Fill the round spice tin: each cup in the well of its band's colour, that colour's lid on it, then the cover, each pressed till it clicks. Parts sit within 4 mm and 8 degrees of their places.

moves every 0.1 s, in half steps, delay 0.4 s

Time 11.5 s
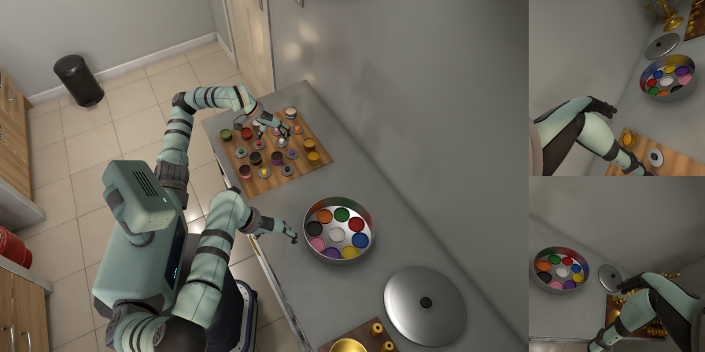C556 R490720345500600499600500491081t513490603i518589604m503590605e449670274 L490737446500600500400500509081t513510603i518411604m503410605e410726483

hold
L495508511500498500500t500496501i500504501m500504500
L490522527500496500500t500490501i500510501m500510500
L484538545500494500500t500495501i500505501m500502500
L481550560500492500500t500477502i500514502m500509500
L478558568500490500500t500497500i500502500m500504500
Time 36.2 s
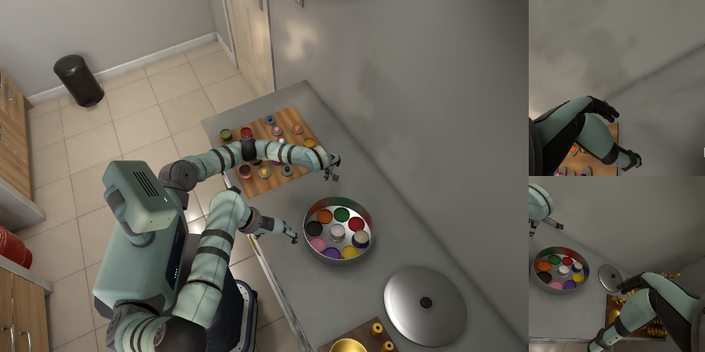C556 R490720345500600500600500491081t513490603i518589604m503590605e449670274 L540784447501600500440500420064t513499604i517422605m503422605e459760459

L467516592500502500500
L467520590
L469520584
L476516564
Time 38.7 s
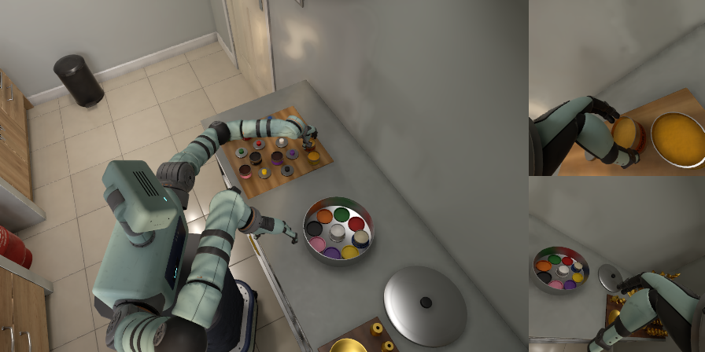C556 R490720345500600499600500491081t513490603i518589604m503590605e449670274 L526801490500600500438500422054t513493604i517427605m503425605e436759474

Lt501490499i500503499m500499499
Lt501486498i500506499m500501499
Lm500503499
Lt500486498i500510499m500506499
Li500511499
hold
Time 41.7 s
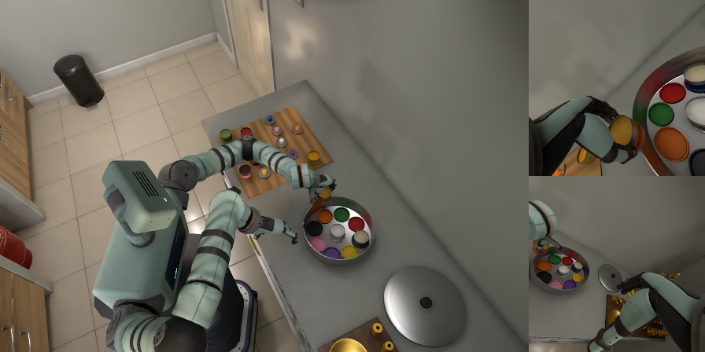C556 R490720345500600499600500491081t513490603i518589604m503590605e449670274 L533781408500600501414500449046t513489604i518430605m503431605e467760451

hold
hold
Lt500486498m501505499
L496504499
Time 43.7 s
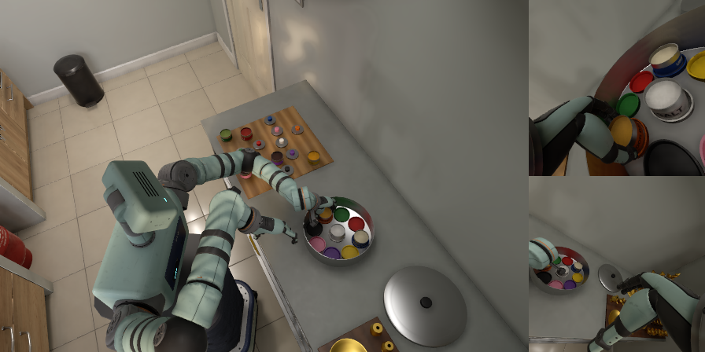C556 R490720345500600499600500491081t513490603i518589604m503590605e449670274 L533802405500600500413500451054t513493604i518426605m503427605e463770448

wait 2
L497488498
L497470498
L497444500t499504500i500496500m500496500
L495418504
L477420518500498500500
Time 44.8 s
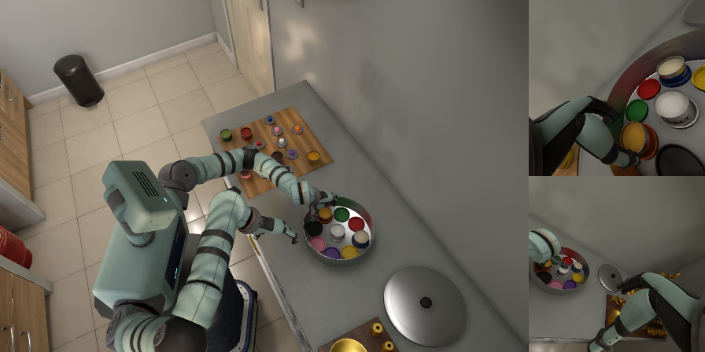C556 R490720345500600499600500491081t513490603i518589604m503590605e449670274 L532789406501600500413500450063t513499605i518423605m503423605e465764451

L426498577500494503500e414476566
L426500577502494501500e408474559
L425500576502494501500e397468556
L425498576500494503500e395466545
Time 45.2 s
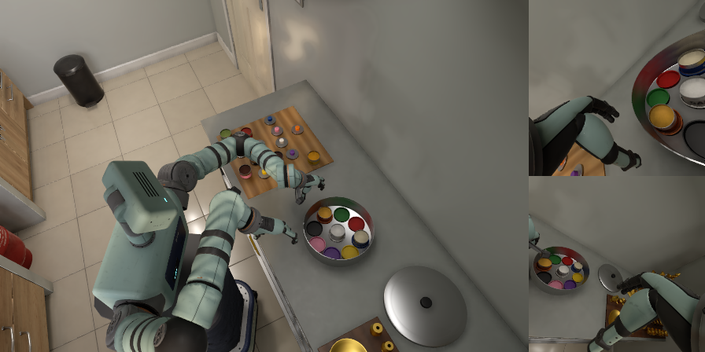C556 R490720345500600500600500491081t513490603i518589604m503590605e449670274 L518783421501600500415501447064t513499605i518422605m503422605e450758467

L423498578500494503500e389480533
L425500579502494501500e385506518
L426500577502494501500e383530504
L426500577502494501500
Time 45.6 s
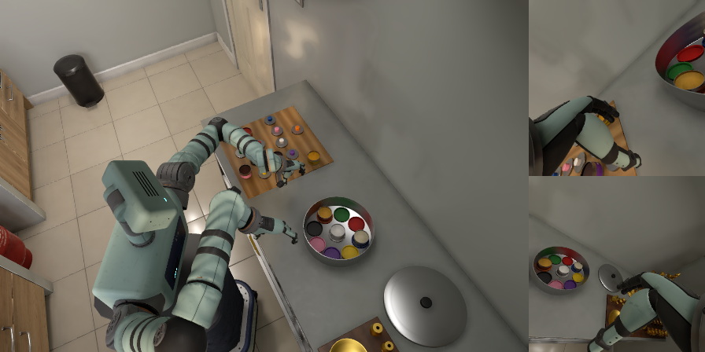C556 R490720345500600500600500491081t513490603i518589604m503590605e449670274 L502783438501600500417500444064t513499605i518422605m503422605e427751479

L425500579502494501500
L422498579502492501500
L422498579503492500500
L424500581503494500500e413534456
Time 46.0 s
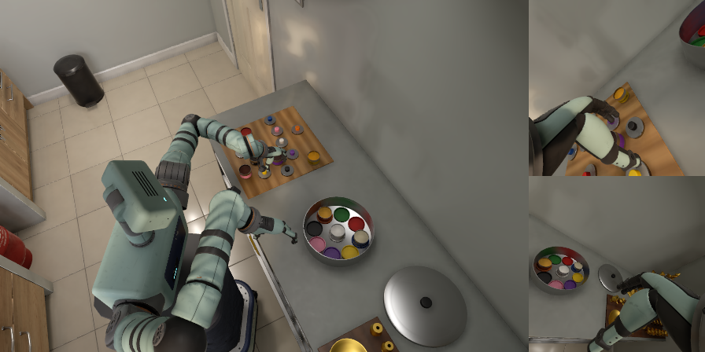C556 R490720345500600500600500491081t513490603i518589604m503590605e449670274 L484783457500600499420500440064t513499605i518422605m503422605e401757480

L424500581502494501500e424530455
L423502578502494501500e434524454
L423506578502494501500e443520456
L425510579502494501500e453518459
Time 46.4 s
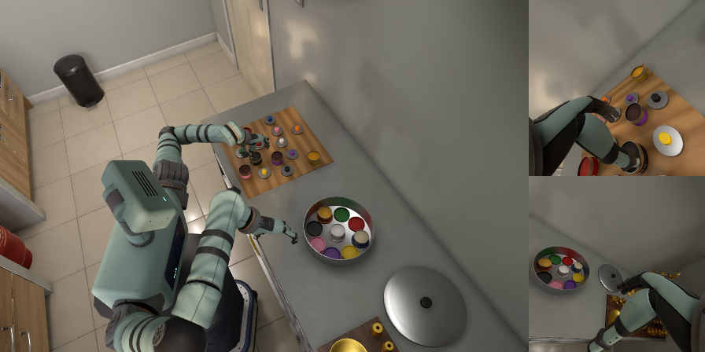C556 R490720345500600500600500491081t513490603i518589604m503590605e449670274 L469783472501600499422500437064t513499605i518422605m503422605e379765472

L426514577502494501500e459518461
L429520574502494501500e472520464
L430524573502494501500e480518470
L441522561502494501500e487514478
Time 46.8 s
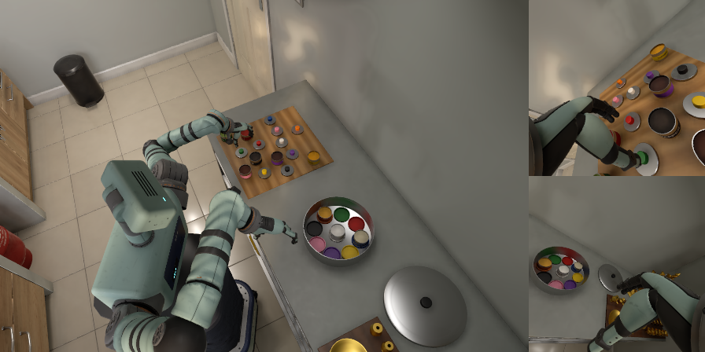C556 R490720345500600500600500491081t513490603i518589604m503590605e449670274 L453784490501600499425500434064t513499605i518422605m503422605e367769462

L455516544e493510485
L471508526
L487500508500498500500
hold
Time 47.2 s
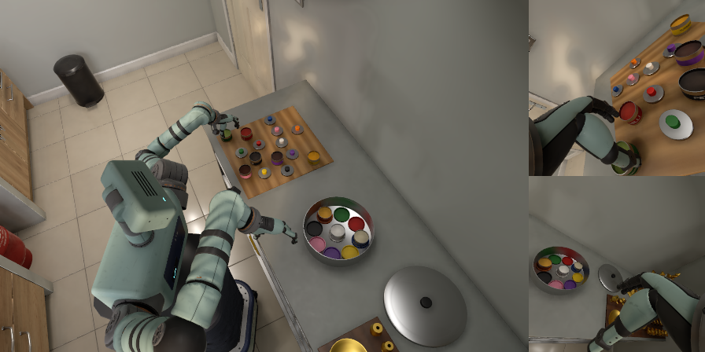C556 R490720345500600500600500491081t513490603i518589604m503590605e449670274 L438790506500600499428500431064t513499605i518422605m503422605e362773455

L498496499
hold
L500504500
L501520498
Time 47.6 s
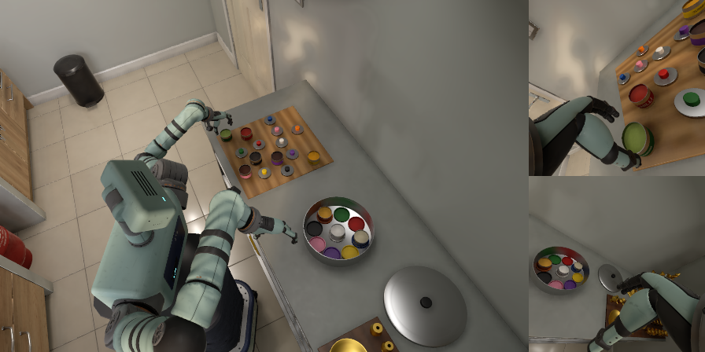C556 R490720345500600499600500491081t513490603i518589604m503590605e449670274 L433792511500600499429500430064t513499605i518422605m503422605e361773454

L501532498t500499500i500502500m500501500
L500536497t500494500i500505500m500502500
L500530497t500498500i500503500
L500518497t500494500i500507500m500507500
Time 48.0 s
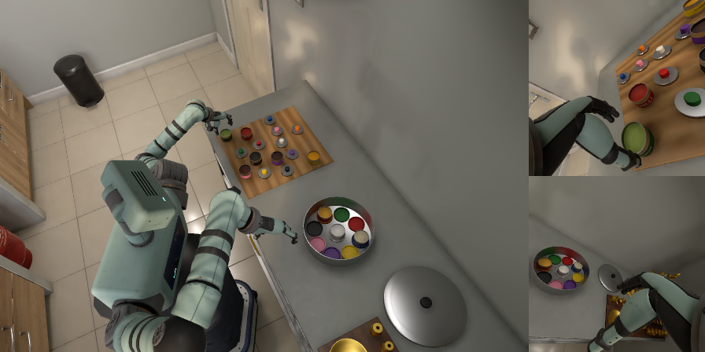C556 R490720345500600499600500491081t513490603i518589604m503590605e449670274 L433794511500600499429500430064t513499605i518422605m503422605e362775453

L497508498t500490500i500511500m500512500
Lt500489500i500512500m500512500
L498496499t500494500i500501500m500507500
Lt500496500i500502500m500498500
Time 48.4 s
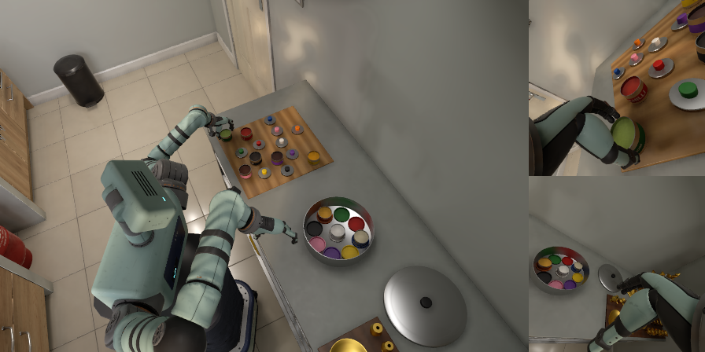C556 R490720345500600499600500491081t513490603i518589604m503590605e449670274 L433801511500600499429500430057t513496605i518427605m503425605e363779451

Lt501489499i500505499m500499499
Lt501486498i499508499m500501499
Lm500503499
Lt500486498i499511499m500506499
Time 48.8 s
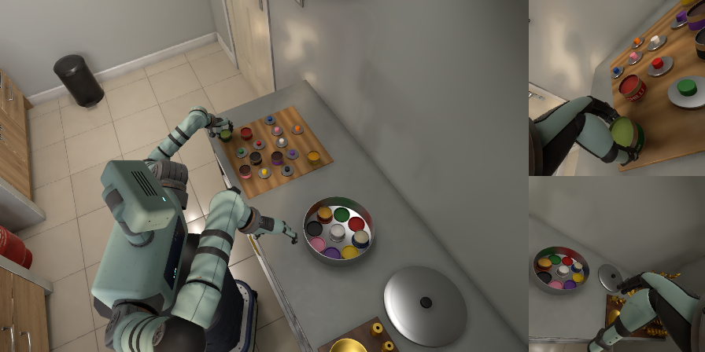C556 R490720345500600499600500491081t513490603i518589604m503590605e449670274 L433802511500600499429500430048t513492605i518432605m503432606e363779450

hold
hold
L498478499e501498506
L500456497
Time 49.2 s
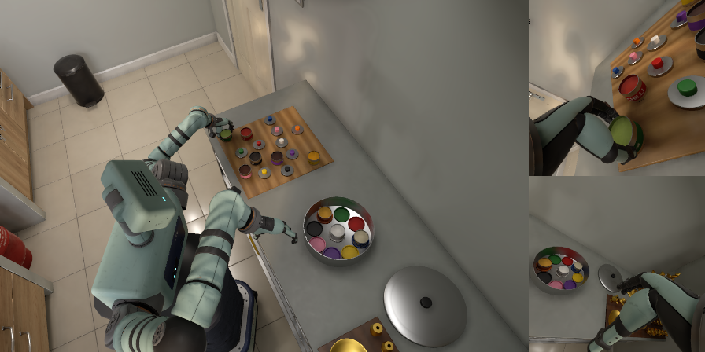C556 R490720345500600499600500491081t513490603i518589604m503590605e449670274 L433802511500600499429500430046t513490604i517432605m503431605e363779450

L504434491500502500500
L512416484501504498500
L532420466501512498500
L553436447500518500500e513460539
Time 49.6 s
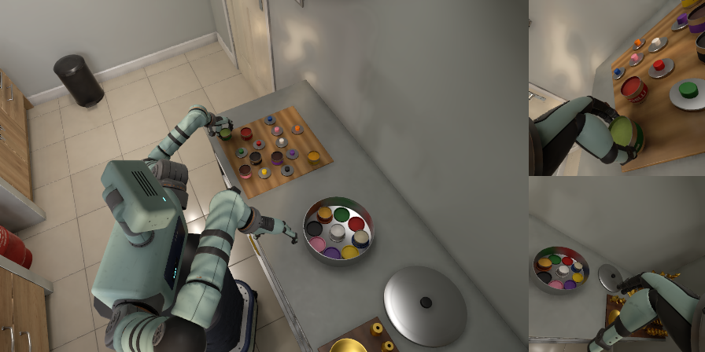C556 R490720345500600499600500491081t513490603i518589604m503590605e449670274 L434796511500600499429500430046t512490604i517432605m503432605e363777452

L566462437500522500500e525478533
L573482430500524500500e530490530
L576492427500526500500e539492531
L574496425498526499500e545496530
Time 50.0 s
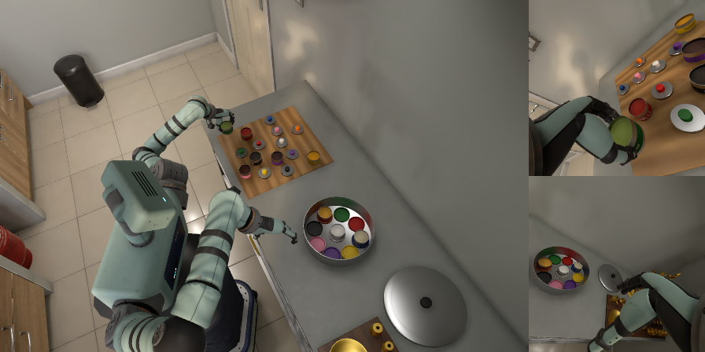C556 R490720345500600499600500491081t513490603i518589604m503590605e449670274 L441781504500600500423500436046t512490604i517432605m503432605e362767460

L573496427498526499500e552498531
L575498428498526499500e559496531
L576496427500526497500e566492531
L576496427500524497500e570490529
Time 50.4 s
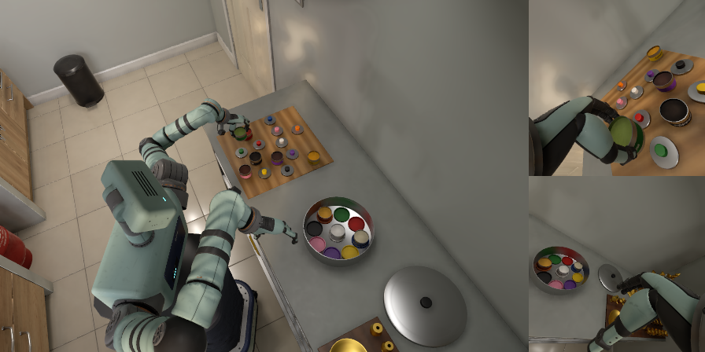C556 R490720345500600499600500491081t513490603i518589604m503590605e449670274 L458780489500600500412500452046t512490604i517432605m503432605e370764467

L576498427500524500500e579490528
L576496427500526500500
L576496427498526499500
L576494427500526497500
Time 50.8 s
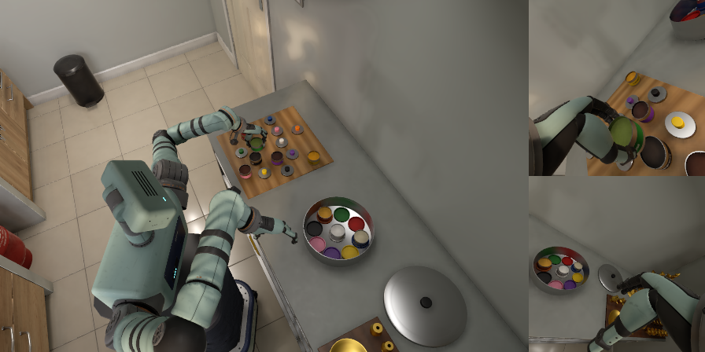C556 R490720345500600499600500491081t513490603i518589604m503590605e449670274 L477780471500600500404500472046t512490604i517432605m503432605e384762474

L576496427500526497500e591486507
L575496428498526499500e594490500
L576494427498526499500e596490494
L576494427500526497500e596498484
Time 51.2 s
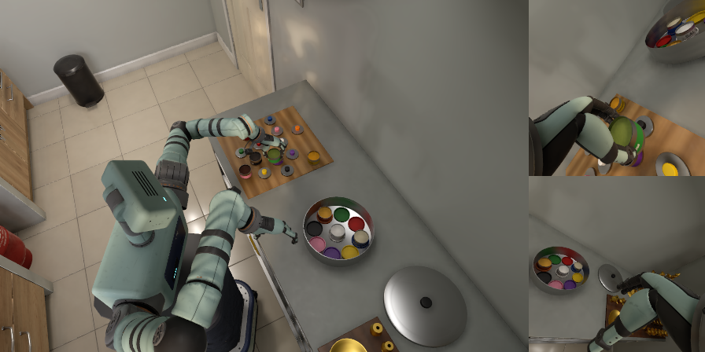C556 R490720345500600499600500491081t513490603i518589604m503590605e449670274 L495780455499600501400499491046t512490604i517432605m503432605e403757480

L577496428500526497500e596510474
L577496428500526497500e596520464
L577496425498526499500e596526454
L577494425498524499500e593526444
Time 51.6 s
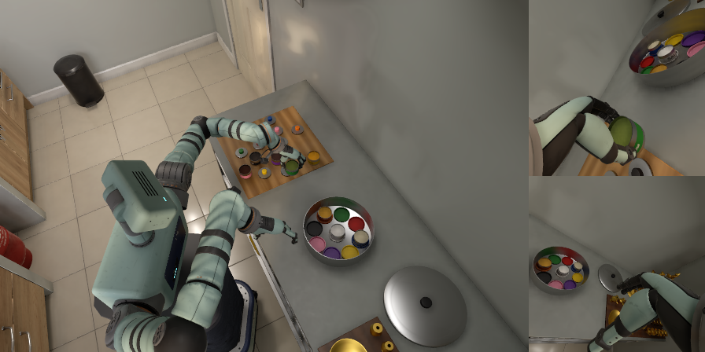C556 R490720345500600499600500491081t513490603i518589604m503590605e449670274 L510780441499600501400499508046t512490604i517432605m503432605e425755479

L577494422498526496500
L575496424500526497500
L573496427500526497500
L568496431500524497500
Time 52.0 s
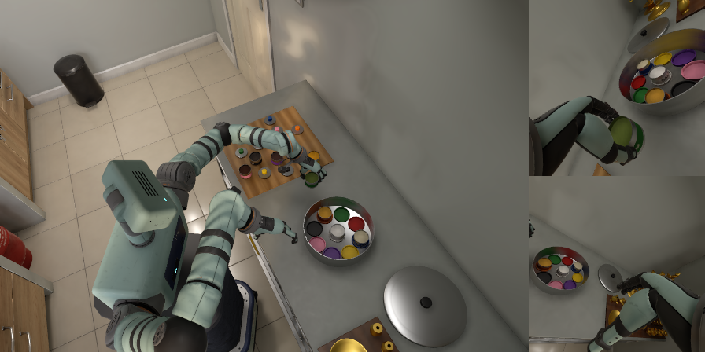C556 R490720345500600499600500491081t513490603i518589604m503590605e449670274 L529780424499600500404499529046t512490604i517432605m503432605e446759469

L554496443500518497500
L537496460500512497500
L519494477500508497500
hold
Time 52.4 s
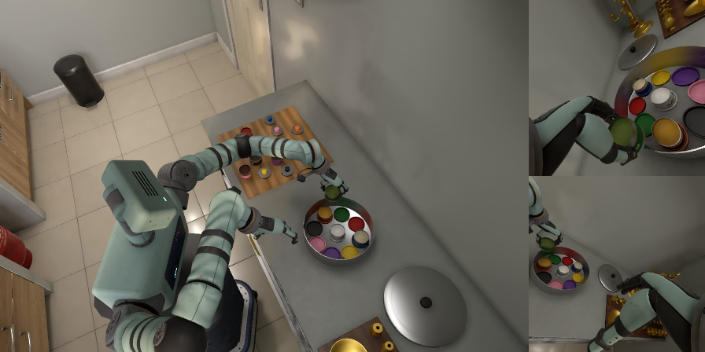C556 R490720345500600499600500491081t513490603i518589604m503590605e449670274 L544781411499600500411499545046t512490604i517432605m503432605e463761455

hold
hold
L498512499
L500530497
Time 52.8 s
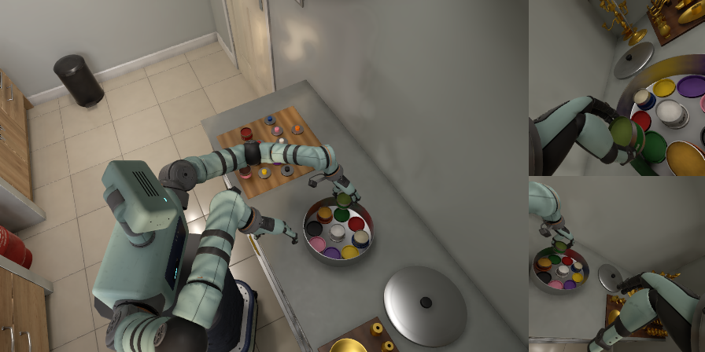C556 R490720345500600499600500491081t513490603i518589604m503590605e449670274 L549780406500600500414500550046t512490604i517432605m503432605e468760449

L498550496
L497562498
L497558498
L498544499
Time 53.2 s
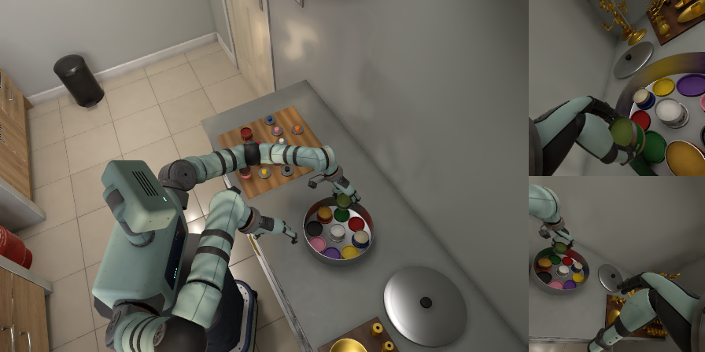C556 R490720345500600499600500491081t513490603i518589604m503590605e449670274 L549785405500600500414500550046t512490604i517432605m503432605e467762449

L498532499
L497522498t501489499i500508499m501504499
L497514498t500496500i500503500m500501500
L498508499t500501500i500499500m500499500
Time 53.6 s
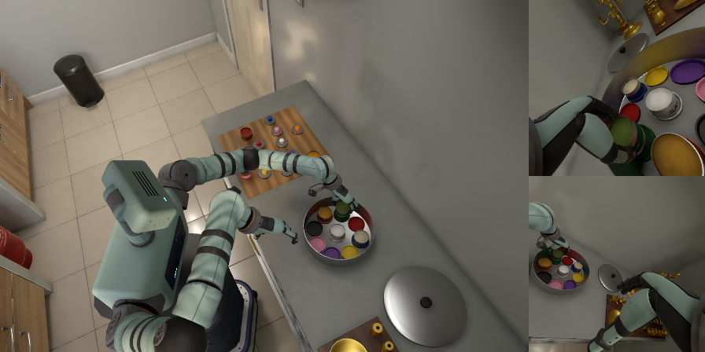C556 R490720345500600499600500491081t513490603i518589604m503590605e449670274 L549797405500600500414500550046t512490604i517432605m503432605e465768447

L498504499t500501500i500498500
L497502498t500501500i500498500m500498500
Lt500502500i500498500m500497500
Lt500504500i500496500m500496500
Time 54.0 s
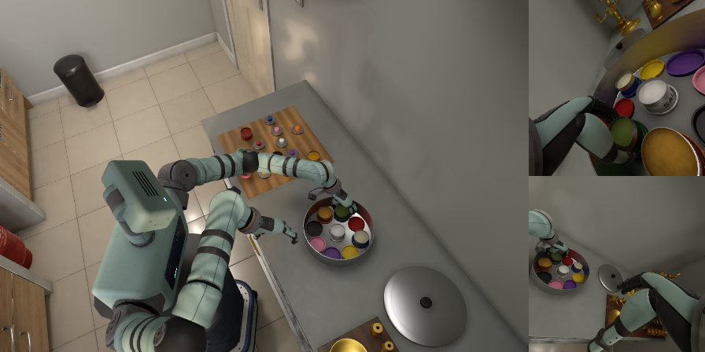C556 R490720345500600499600500491081t513490603i518589604m503590605e449670274 L550802405500600500413500550049t512492604i518431605m503431605e464770447

hold
Lt500502500
hold
hold
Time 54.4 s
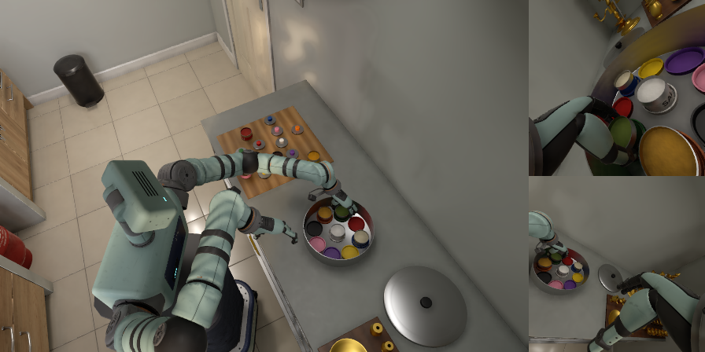C556 R490720345500600499600500491081t513490603i518589604m503590605e449670274 L549802405500600500413500550053t512494604i518429605m503428605e463771447

L498492499
L497478500m501500500
L496458499t501502500i500497500m501497500e510490500
L496432499t501503500i500496500m500496500
L489416505500498500500
L464428528500496500500t500502500m500498500
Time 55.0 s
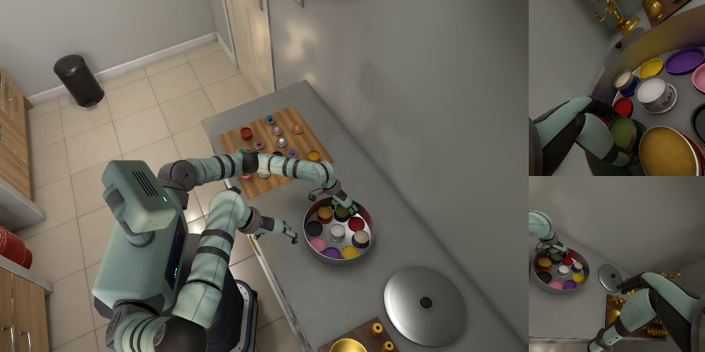C556 R490720345500600499600500491081t513490603i518589604m503590605e449670274 L549802405500600500414500550057t512496604i518426605m503426605e464770447

L437454553500494500500
L421476564500494500500
L419490567500494503500
L419498567500492503500e422492559
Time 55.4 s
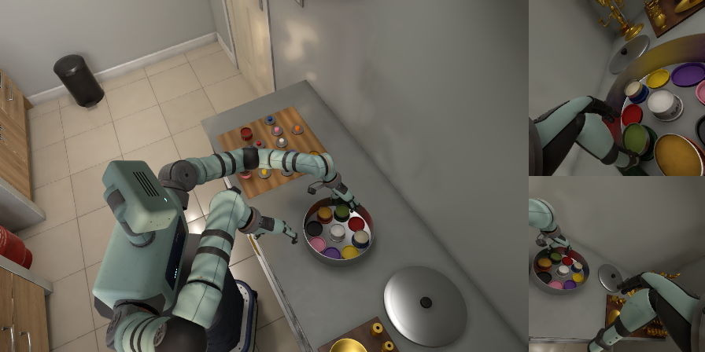C556 R490720345500600500600500491081t513490603i518589604m503590605e449670274 L546786408501600500413501549063t513498604i518423605m503422605e463764452

L419500567499492502500e416492555
L419500567499492502500e411486551
L419500567502492501500e409484543
L418498569502492501500e405486535
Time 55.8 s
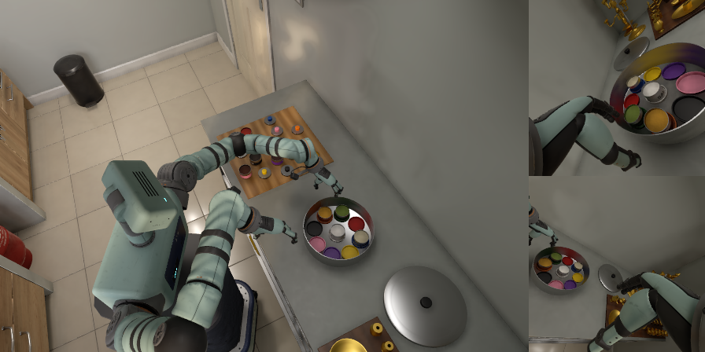C556 R490720345500600499600500491081t513490603i518589604m503590605e449670274 L531783421501600500411501545064t513499604i518423605m503422605e447762467

L418498569499492502500e405490525
L418500569500492503500e404498516
L419502567502492501500e405508505
L419504567502492501500e406514496
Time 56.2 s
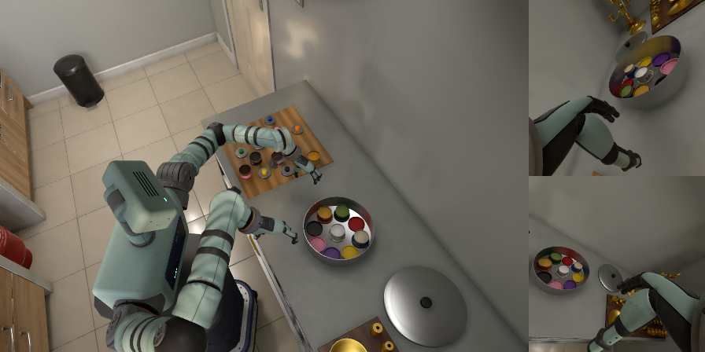C556 R490720345500600500600500491081t513490603i518589604m503590605e449670274 L513783436501600500408501539064t513499604i518423605m503422605e425759477

L419508570500492503500e408516490
L419514570500492503500e411520482
L419518567502492501500e416522476
L423522565502494501500
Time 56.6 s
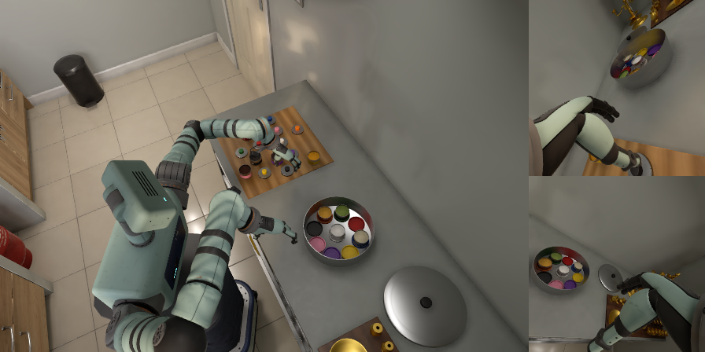C556 R490720345500600500600500491081t513490603i518589604m503590605e449670274 L496784451501600500406501534064t513499604i518423605m503422605e403761478

L428524561502494501500
L440520548502494501500
L459514532
L478506516
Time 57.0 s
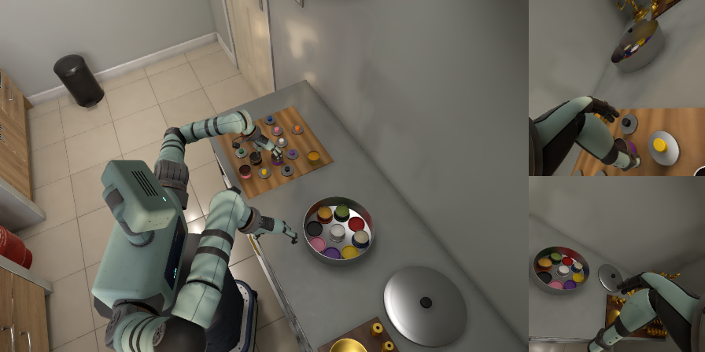C556 R490720345500600500600500491081t513490603i518589604m503590605e449670274 L478787466501600500404501528064t513499604i518423605m503422605e385766473

R498498499 L492500504500498500500
hold
L498496499
L498498499
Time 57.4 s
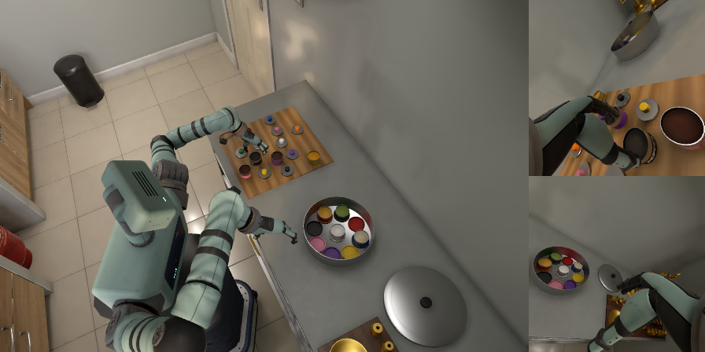C556 R490720345500600500600500491081t513490603i518589604m503590605e449670274 L467792475501600500403500525064t513499604i518423605m503422605e377767469

L497512498
L497526498t500497500i500503500m500503500
L498534499t500495500m500502500e505528484
L498536499t500498500i500502500m500502500e505528484
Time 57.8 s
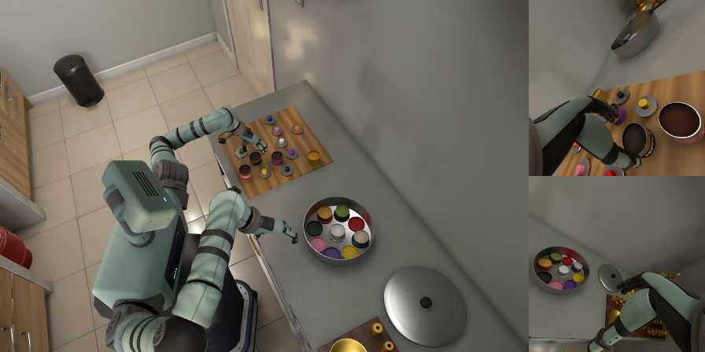C556 R490720345500600499600500491081t513490603i518589604m503590605e449670274 L467792476500600500403500525064t513499604i518423605m503422605e376767469

L498524499t500494500i500506500m500506500e504518488
L497510498t500489500i500511500m500512500e502510494
L497502498t500488500i500512500m500512500e501504498
Lt499500500i499500500m500499500e503502500
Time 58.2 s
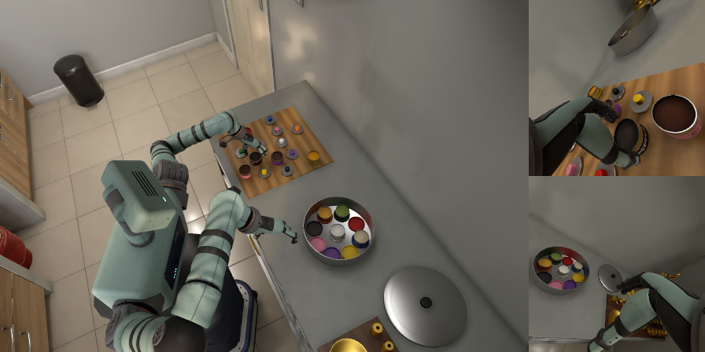C556 R490720345500600500600500491081t513490603i518589604m503590605e449670274 L467800476500600500403500525059t513496604i518425605m504424605e377773466

Lt500495500i500502500m500498500
Lt501489499i500505499m500500499
Lt501487499i500508499m500503499
Lt501486498i500510499m500506499
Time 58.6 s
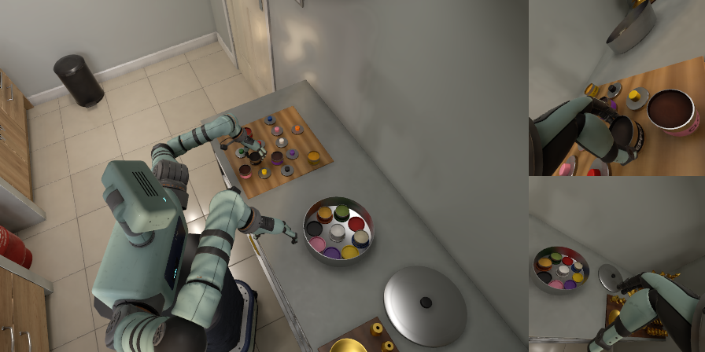C556 R490720345500600500600500491081t513490603i518589604m503590605e449670274 L467801476500600500403500525049t512492605i518430606m503430605e377774465

Li500511499
hold
Lt501486498
hold
L498494499
L500478497
L500458497
L501432491502504501500
L510414480500508500500e516448536
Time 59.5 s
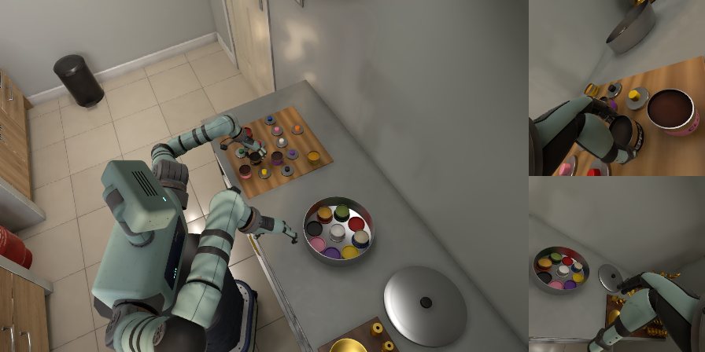C556 R490720345500600499600500491081t513490603i518589604m503590605e449670274 L467802476500600500403500525046t513490604i518431605m503431605e377774465

L525420456500516500500e535452538
L541438433500526500500e552458538
L551462421500532500500e565470533
L554484413498534499500e574482524
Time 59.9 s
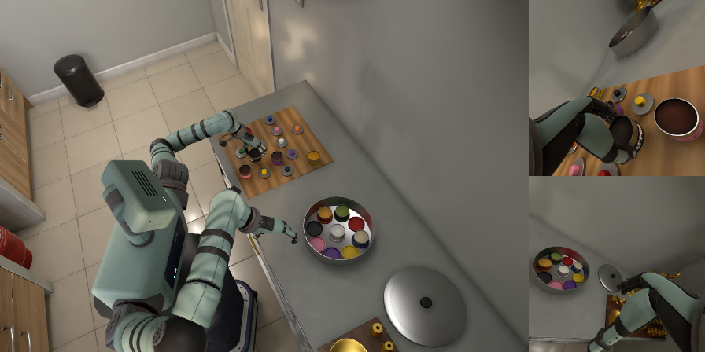C556 R490720345500600499600500491081t513490603i518589604m503590605e449670274 L468791474500600501404500527046t513490604i518431605m503431605e378765471

L556494410498536499500e580490519
L556496410498536499500
L556496407498536499500
L556498407498536499500
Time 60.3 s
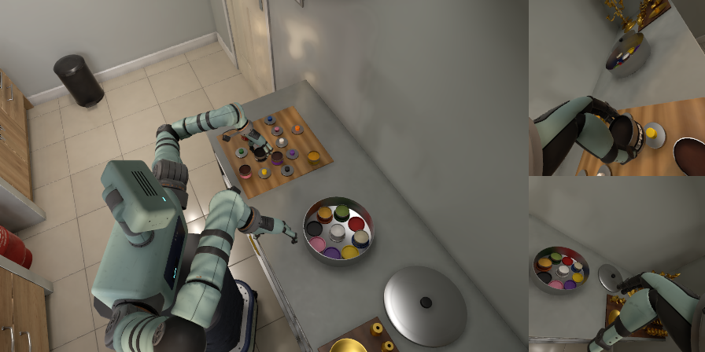C556 R490720345500600499600500491081t513490603i518589604m503590605e449670274 L479780457500600501413500549046t513490604i518431605m503431605e391758478

L557498408498536499500e606490493
L558496411500538497500e609500483
L556496410500538497500e610510471
L557498408498536499500e611520460
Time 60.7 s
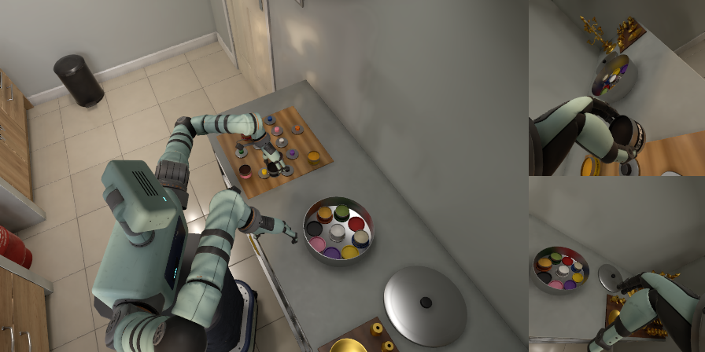C556 R490720345500600499600500491081t513490603i518589604m503590605e449670274 L491780440499600500427499568046t513490604i518431605m503431605e412753481

L558498406498536499500t502486499i499510499e612526445
L557496405498536499500e607528435
L554496408500536497500
L551498413500534497500
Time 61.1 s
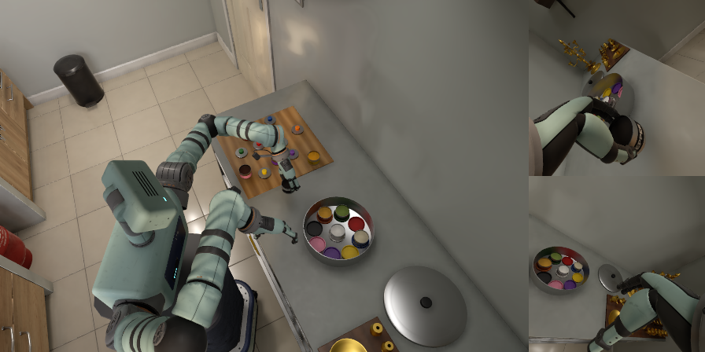C556 R490720345500600499600500491081t513490603i518589604m503590605e449670274 L505780418499600501452499588046t513490604i518431605m503431605e436754475

L542496429498526499500
L527496450498518499500
L513496472500510497500
hold
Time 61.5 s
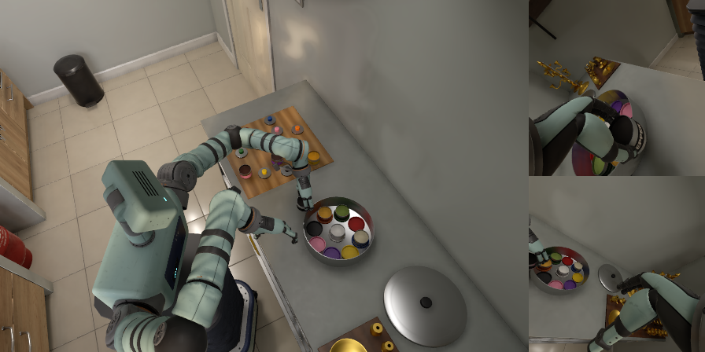C556 R490720345500600499600500491081t513490603i518589604m503590605e449670274 L518780399499600501477499597046t514490605i518431605m503431605e458758461

hold
hold
L498514499
L500532497
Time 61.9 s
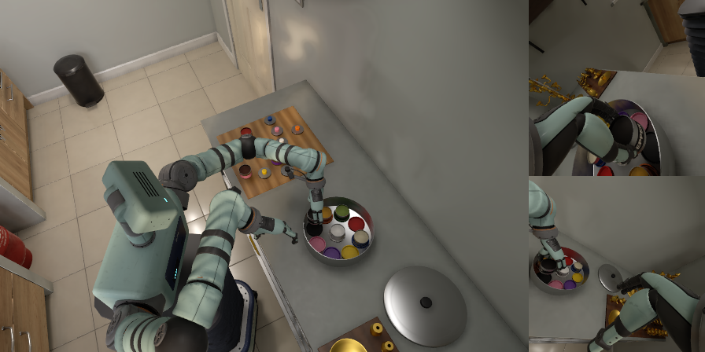C556 R490720345500600499600500491081t513490603i518589604m503590605e449670274 L522780393500600501485499599046t514490605i518431605m503431605e465758455

L500548497
L498560499t500486498
L498556499
L497544498
